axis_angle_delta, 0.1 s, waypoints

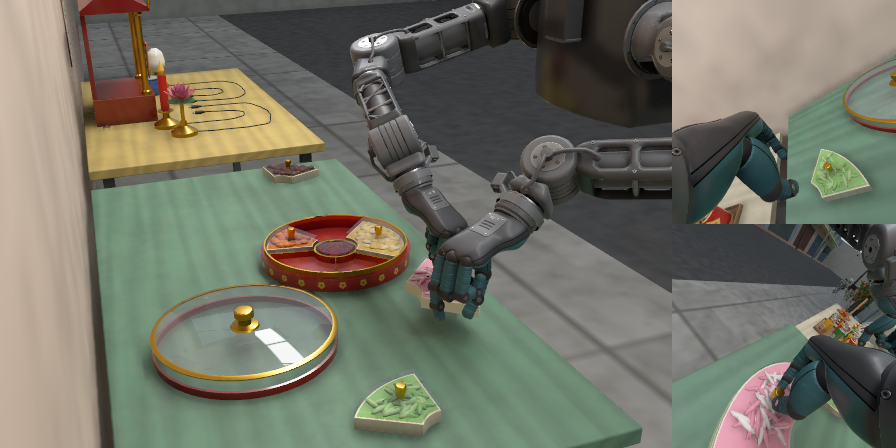R 403 159 106, -1 0 -100, -33 94 0, 4, tips 15 32 124, 17 57 126, 6 45 63, -10 42 56. L 500 385 165, 23 8 -97, -94 -23 -24, 20, tips 15 -22 125, 15 -71 125, 6 -43 75, -10 -40 67. Base. Camera 903 1156 648, -28 -88 -38, -95 31 -3

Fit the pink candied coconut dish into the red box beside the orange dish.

right position: 0.8 -1.0 0.4; rotation: 0.06 0.04 -1.00 6.2; gripper: 0.0; thumb: 0.2 1.4 -0.4; index: 0.2 -1.4 -0.5; middle: 0.0 -0.1 0.0; ring: 0.0 0.1 -0.1
left position: 1.2 -0.4 -0.4; rotation: -0.26 0.18 0.95 6.5; gripper: 1.9; thumb: 0.0 0.1 0.0; index: 0.0 0.0 0.0; middle: -0.1 0.1 0.0; ring: 0.0 0.0 -0.1
base: -0.1 0.0 0.0
